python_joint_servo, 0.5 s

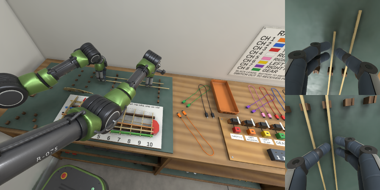R joints 12 49 47 16 -62 154, 778 -346 50, -6 -1 -100, -98 -19 6, 7, tips 0 -13 145, 12 12 147, -12 12 147. L joints -26 47 50 -23 -68 -139, 721 -52 49, -5 -1 -100, 98 19 -5, 7, tips 0 13 146, 12 -12 147, -12 -12 147. Torso joints 619. Base. Camera 225 -468 650, 59 17 -79, 33 -94 4
right.servo_j([0.211, 0.849, 0.827, 0.271, -1.085, 2.688])
right.gripper.move(0.007)
right.move_thumb(0.000, -0.013, 0.145)
right.move_index(0.012, 0.012, 0.147)
right.move_middle(-0.012, 0.012, 0.147)
left.servo_j([-0.456, 0.820, 0.876, -0.409, -1.184, -2.435])
left.gripper.move(0.007)
left.move_thumb(0.000, 0.013, 0.146)
left.move_index(0.012, -0.012, 0.147)
left.move_middle(-0.012, -0.012, 0.147)
torso.move(0.619)
base.move(0.000, 0.000, 0.000)

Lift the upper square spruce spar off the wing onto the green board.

right.servo_j([0.210, 0.669, 1.282, 0.245, -1.351, 2.764])
right.gripper.move(0.008)
right.move_middle(-0.012, 0.011, 0.147)
left.servo_j([-0.492, 0.667, 1.281, -0.405, -1.426, -2.503])
left.gripper.move(0.008)
